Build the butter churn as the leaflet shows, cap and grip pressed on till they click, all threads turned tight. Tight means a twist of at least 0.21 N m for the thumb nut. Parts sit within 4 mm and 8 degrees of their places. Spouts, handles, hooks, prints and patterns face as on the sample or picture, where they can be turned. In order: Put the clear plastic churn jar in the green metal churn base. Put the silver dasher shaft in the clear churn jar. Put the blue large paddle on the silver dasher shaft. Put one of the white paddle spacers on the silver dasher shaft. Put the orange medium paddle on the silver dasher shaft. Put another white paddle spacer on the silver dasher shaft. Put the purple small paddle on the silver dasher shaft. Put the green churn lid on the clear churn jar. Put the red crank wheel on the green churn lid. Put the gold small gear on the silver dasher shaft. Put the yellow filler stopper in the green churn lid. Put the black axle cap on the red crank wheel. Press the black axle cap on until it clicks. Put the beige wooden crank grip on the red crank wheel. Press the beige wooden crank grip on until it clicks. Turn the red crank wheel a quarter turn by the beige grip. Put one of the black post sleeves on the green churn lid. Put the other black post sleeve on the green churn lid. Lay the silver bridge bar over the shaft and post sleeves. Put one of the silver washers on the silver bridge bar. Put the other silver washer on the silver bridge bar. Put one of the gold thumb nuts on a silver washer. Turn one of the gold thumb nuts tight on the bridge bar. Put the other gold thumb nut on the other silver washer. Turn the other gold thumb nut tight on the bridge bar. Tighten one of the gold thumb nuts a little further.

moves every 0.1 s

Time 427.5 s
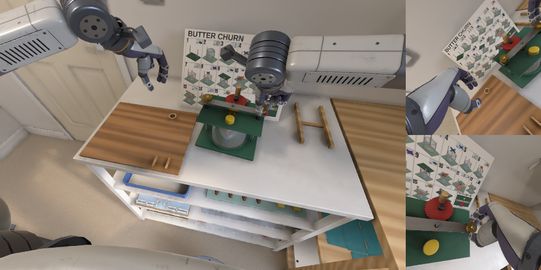C551 R544590353500600500574500567018t509530624i523564625m506564625r491540561l479540555e599529299 L467576366500600500449500414031t515476624i524431625m506430626r490460566l479461559e382543307 E512551

R500499500500551500500t512536484l500500498e455478515
R500499499500533499500i498482493m499481491r500501497l500500498
Rt520536484m499480491r500501498l500501498
hold
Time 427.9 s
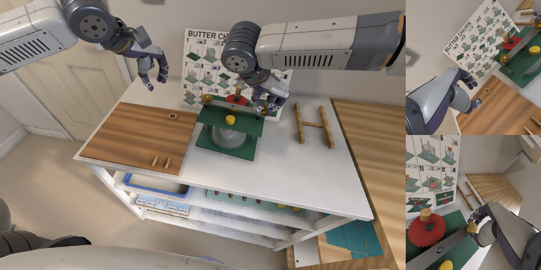C551 R544590353501600500596499527015t504533623i526562625m504563625r490541558l479540552e587524303 L467576366500600500449500414031t515476624i524431625m506430626r490460566l479461559e382543306 E512551

Rt521534484i495482493r500501499l500501499
Rt521535483l500501499
hold
R500499501500501501500t515524491i496487495m500488495
R500499501t503506499i499497499m500497499
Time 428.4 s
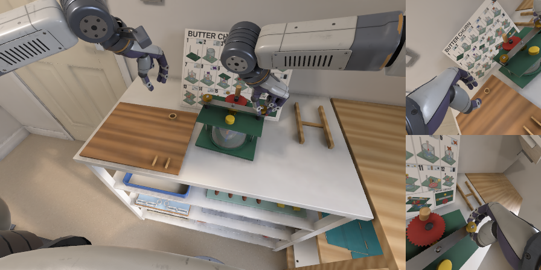C551 R544590353501600500596499527015t506533623i527563625m505563625r490541557l478542551e587524303 L467576366500600500449500414031t515476624i524431625m506430626r490460566l479461559e382543306 E512551

Rt500498500i500501500m500501500l500499501
Rt500497500i500503500m500503500
Rt502492500i500506500m500506500r500499501
Rt507483501i498516500m500516500r500500503l500500502
